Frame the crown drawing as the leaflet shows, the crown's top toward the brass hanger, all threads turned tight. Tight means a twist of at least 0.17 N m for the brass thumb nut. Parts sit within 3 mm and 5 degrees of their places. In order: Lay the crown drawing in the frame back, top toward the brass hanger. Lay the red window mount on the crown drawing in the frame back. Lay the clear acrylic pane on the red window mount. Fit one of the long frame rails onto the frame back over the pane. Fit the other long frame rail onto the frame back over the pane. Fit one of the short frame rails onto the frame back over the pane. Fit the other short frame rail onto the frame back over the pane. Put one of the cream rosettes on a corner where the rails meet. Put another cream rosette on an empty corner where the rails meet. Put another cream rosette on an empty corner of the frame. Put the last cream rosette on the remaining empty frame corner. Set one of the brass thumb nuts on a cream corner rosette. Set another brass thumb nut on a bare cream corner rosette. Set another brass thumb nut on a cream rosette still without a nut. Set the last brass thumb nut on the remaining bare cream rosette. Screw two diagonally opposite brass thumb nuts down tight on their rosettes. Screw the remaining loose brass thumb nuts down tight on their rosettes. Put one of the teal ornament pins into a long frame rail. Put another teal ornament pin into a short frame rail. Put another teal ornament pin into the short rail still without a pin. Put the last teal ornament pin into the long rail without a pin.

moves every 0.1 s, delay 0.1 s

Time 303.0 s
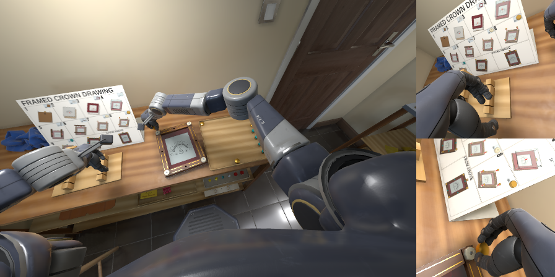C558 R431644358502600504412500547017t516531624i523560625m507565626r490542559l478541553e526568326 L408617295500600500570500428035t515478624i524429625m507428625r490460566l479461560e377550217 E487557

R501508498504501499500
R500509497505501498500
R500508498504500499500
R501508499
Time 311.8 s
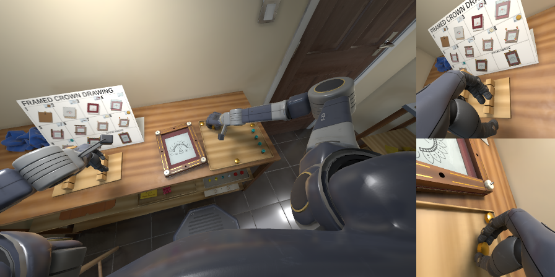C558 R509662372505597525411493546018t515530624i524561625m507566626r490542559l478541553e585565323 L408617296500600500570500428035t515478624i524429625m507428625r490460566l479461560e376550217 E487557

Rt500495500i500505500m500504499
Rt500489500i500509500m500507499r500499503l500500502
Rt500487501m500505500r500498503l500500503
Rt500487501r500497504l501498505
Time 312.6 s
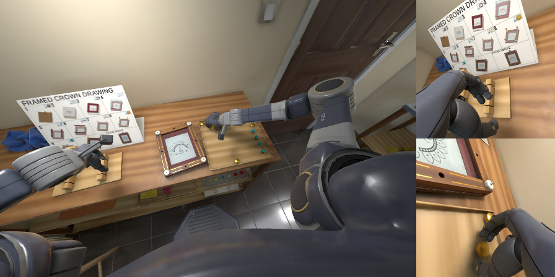C558 R509662372505597525411493546040t514519624i524573626m507574625r490539564l479539558e585565323 L408617295500600500570500428035t515478624i524429625m507428625r490460566l479461560e376550217 E487557

Rl500500501e510520491
Rt502496501r500501501e510524489
Rt502497501r500501501e511527486
R501502499t502498501e510531484
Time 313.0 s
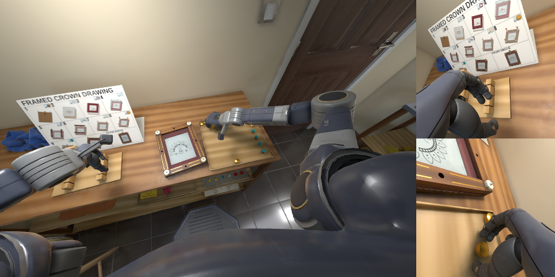C558 R509662372505597525411493546041t514517624i524573626m507574625r490540565l479539560e589572319 L408617295500600500570500428035t515478624i524429625m507428625r490460566l479461560e376550217 E487557

Re508534482
Rt502499500e506537479
R502502499500500501500t502500500e503538477
Rt503501500e499540475
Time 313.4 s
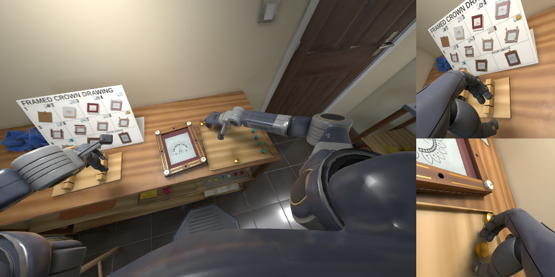C558 R509661372505597525411493546041t514517625i524573626m507574625r490540566l479539560e593585312 L408616296500600500570500428035t515478624i524429625m507428625r490460566l479461560e376550217 E487557

R501502499t503501500e494540475
Rt503502500e489539475
R501501499e487534477
R501496499t503503500e490522484
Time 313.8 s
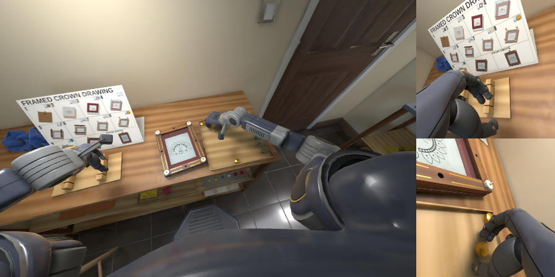C558 R509661372504597525412492546041t515518625i524573626m507574625r490540566l479539560e591602302 L408616296500600500570500428035t515478624i524429625m507428625r490460566l479461560e376550217 E487557

R500489499e496509493
R500482499t500502500
R501479499t498501500
R501478499499500500500
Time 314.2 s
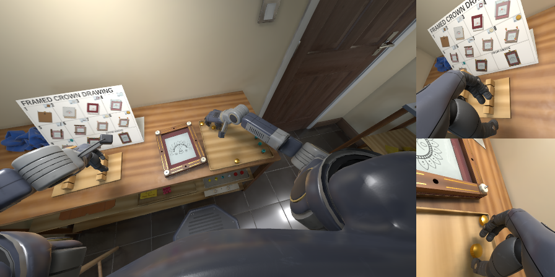C558 R509656372504597525412492546038t517521625i524573626m507574625r490540566l479539560e589607298 L408617295500600500570500428035t515478624i524429625m507428625r490460566l479461560e376550217 E487557

R501478500497500501500
R500477500497500501500
R501479500496500501500
R501486500496500501500
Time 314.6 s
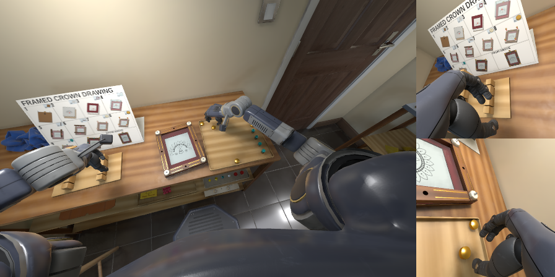C558 R509647372504598521412493546037t515521625i524573626m507574625r490540566l479539560e590603300 L408617295500600500570500428035t515478624i524429625m507428625r490460566l479461560e376550217 E487557

R501493501495500501500
R502497501492500501500
R502500501490500501500
R502502502491500502500
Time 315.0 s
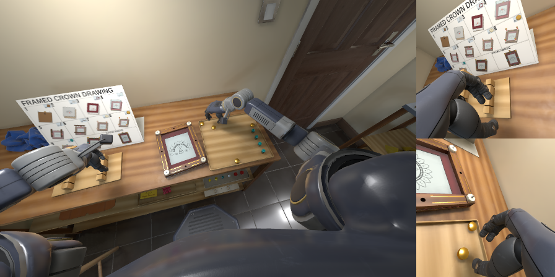C558 R509644372502599513412496547037t515521625i524573626m507574625r490540566l479539560e590600304 L408616295500600500570500428035t515478624i524429625m507428625r490460566l479461560e376550217 E487557

R501504501493500502500
R501507500495500501500
R501509500496500501500
R501510499
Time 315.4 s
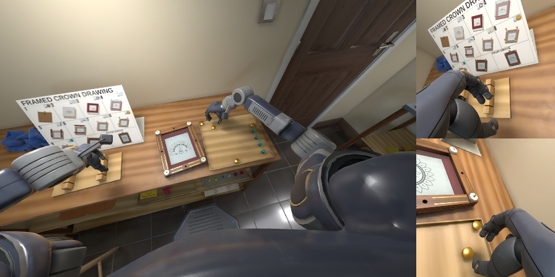C558 R510647372500600501412500547037t515521625i524573626m507574625r490540566l479539560e588599306 L408617295500600500570500428035t515478624i524429625m507428625r490460566l479461560e376550217 E487557

R501509499e499500500
R501505499
R501501500
hold
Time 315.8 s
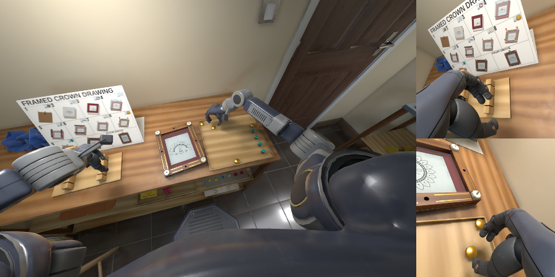C558 R510650373500600500412500547037t515521625i524573626m507574625r490540566l479539560e587600306 L408617295500600500570500428035t515478624i524429625m507428625r490460566l479461560e376550217 E487557

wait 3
R500499499
hold
hold
R500501499
R500506500
R499512501
R499516501
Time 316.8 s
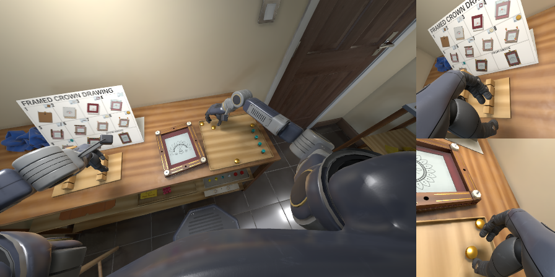C558 R509650373500600500412500547037t515521625i524573626m507574625r490540566l479539560e587600306 L408617295500600500570500428035t515478624i524429625m507428625r490460566l479461560e376550217 E487557

R500517501
R500516500
R500514499
R500510499
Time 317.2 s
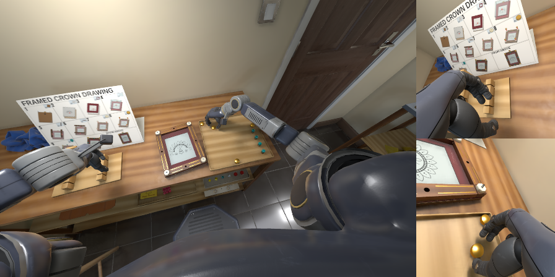C558 R509659373500600500412500547037t515521625i524573626m507574625r490540566l479539560e584603305 L408617295500600500570500428035t515478624i524429625m507428625r490460566l479461560e376550217 E487557

R501507499
R501503499
hold
hold
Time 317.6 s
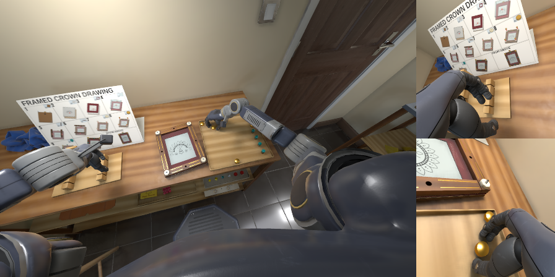C558 R509662373500600500412500547037t515521625i524573626m507574625r490540566l479539560e583604305 L408617295500600500570500428035t515478624i524429625m507428625r490460566l479461560e376550217 E487557

Rt500506500i500494500m500495500
hold
Ri500494500m500495500
Rt500505500i500493500m500495500
Rt500505500i500494500m500495500
